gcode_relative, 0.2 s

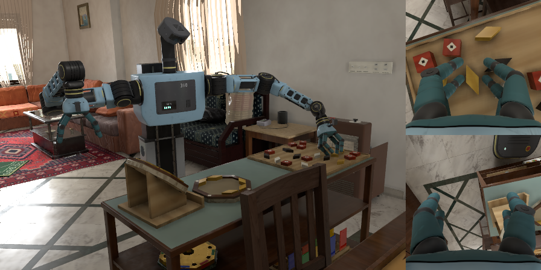R 337 -463 1061, 0 0 -100, 0 100 0, 112, tips 19 -66 131, 19 66 131, -19 66 131, -19 -66 131. L 469 620 856, 60 -9 -80, -15 -99 0, 33, tips 19 25 131, 19 -25 131, -19 -25 131, -19 25 131. Base. Camera 1605 -633 1342, -87 44 -24, 46 89 -4

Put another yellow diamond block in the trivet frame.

T2 G91 G1 X0.4 Y1.2 Z0.4 A0.0 B0.0 C0.0 S23.5
T2 M100 (thumb) 0.0 -5.0 0.0
T2 M100 (index) 0.0 5.5 0.1
T2 M100 (middle) 0.0 3.6 0.8
T2 M100 (ring) 0.0 -5.1 0.0
